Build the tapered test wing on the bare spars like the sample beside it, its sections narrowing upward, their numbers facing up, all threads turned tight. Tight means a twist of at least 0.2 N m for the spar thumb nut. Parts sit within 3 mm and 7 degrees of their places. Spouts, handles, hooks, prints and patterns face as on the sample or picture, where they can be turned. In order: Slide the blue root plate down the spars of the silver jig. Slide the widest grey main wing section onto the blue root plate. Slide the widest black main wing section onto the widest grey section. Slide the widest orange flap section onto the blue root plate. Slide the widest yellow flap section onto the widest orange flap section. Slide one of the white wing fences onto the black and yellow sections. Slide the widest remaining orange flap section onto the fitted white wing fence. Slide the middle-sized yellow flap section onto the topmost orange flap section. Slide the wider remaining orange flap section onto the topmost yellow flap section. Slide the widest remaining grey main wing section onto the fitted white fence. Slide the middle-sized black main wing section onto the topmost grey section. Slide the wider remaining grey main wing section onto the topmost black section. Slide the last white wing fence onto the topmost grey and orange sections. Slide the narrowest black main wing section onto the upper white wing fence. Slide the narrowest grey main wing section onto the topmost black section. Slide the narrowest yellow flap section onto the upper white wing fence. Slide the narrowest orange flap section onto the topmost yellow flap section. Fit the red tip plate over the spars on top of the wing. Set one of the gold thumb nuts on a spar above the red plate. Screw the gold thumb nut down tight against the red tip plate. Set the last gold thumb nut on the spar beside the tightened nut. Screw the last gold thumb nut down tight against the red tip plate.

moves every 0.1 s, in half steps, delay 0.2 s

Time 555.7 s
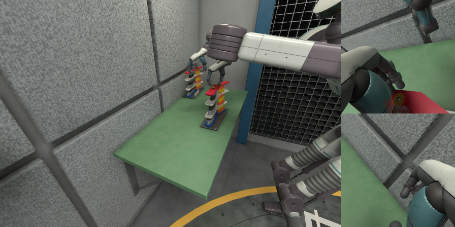C530 R547575528500600500401500512031t524522636i524594638m509554593e671550578 L575589497501600500600499508034t521469654i534415655m509415654e553517396

L501502504
hold
hold
hold
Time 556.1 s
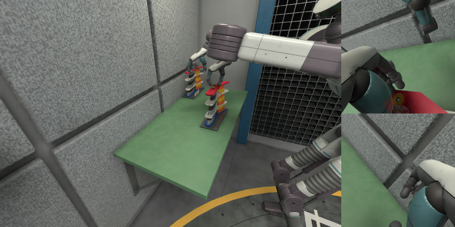C530 R547575528500600500401500512031t524522636i524594638m509554593e671550578 L575589498501600500600499508034t521469654i534415655m509415654e553517397

L502500500
L506502499500500502500t500497500i500502500m500501500
Lt500494500i500505500m500504500
hold
